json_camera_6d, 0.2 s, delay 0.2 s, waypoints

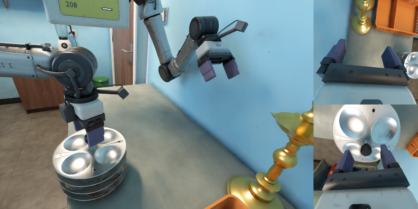R -181 72 391, -9 87 48, 73 39 -57, 70. L 203 -94 462, 27 94 -21, -89 15 -44, 94. Camera 448, 9 -87 -48
{"right": {"position": [-0.181, 0.072, 0.391], "rotation": [0.681, -0.301, 0.667, 0.727, 0.385, -0.568], "gripper": 0.070}, "left": {"position": [0.203, -0.094, 0.462], "rotation": [0.380, -0.299, -0.875, -0.886, 0.153, -0.437], "gripper": 0.094}}

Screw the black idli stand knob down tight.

{"right": {"position": [-0.174, 0.006, 0.355], "rotation": [0.677, -0.303, 0.671, 0.731, 0.386, -0.563], "gripper": 0.070}, "left": {"position": [0.204, -0.094, 0.461], "rotation": [0.383, -0.297, -0.874, -0.886, 0.149, -0.439], "gripper": 0.094}}
